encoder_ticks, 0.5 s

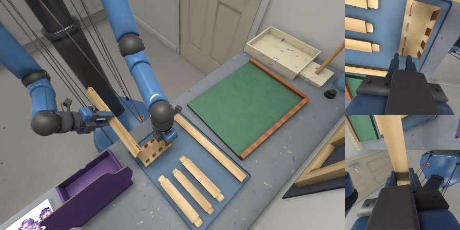R joints 4 -4 114 47 -107 11, 401 -81 149, 0 71 -71, 1 -71 -71, 36. L joints -17 34 60 0 -95 -71, 608 54 84, -1 0 -100, -100 -4 1, 22. Torso joints 734. Base. Camera 859 -86 776, -41 30 -86, 64 76 -4
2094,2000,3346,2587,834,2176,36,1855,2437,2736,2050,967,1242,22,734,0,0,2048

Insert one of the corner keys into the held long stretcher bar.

2094,2000,3345,2587,834,2176,0,1852,2436,2710,2045,995,1245,22,734,0,0,2048
